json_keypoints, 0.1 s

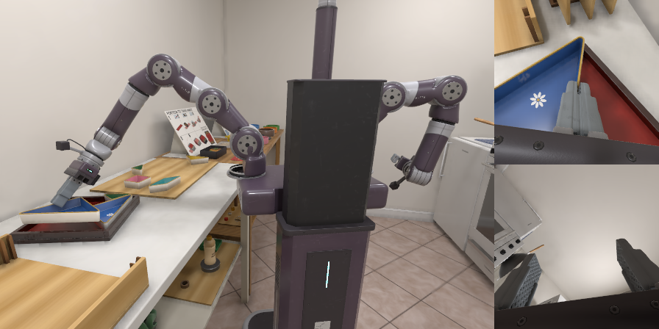R 192 -495 88, 88 -47 -9, 46 77 44, 94. L -39 725 82, -53 49 -70, 74 67 -10, 3. Base. Camera -769 286 382, 95 -12 -27, -12 -99 0
{"right": {"points": [86.8, -437.7, 98.7, 165.7, -538.6, 63.5, 218.2, -450.6, 113.4]}, "left": {"points": [24.6, 666.4, 165.8, -30.4, 732.3, 81.2, -47.1, 717.3, 83.4]}, "base": [0.0, 0.0, 0.000]}

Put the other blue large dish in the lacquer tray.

{"right": {"points": [86.7, -437.6, 98.9, 165.6, -538.5, 63.7, 218.1, -450.4, 113.5]}, "left": {"points": [24.3, 666.1, 147.9, -32.0, 730.9, 63.5, -46.8, 717.6, 65.5]}}
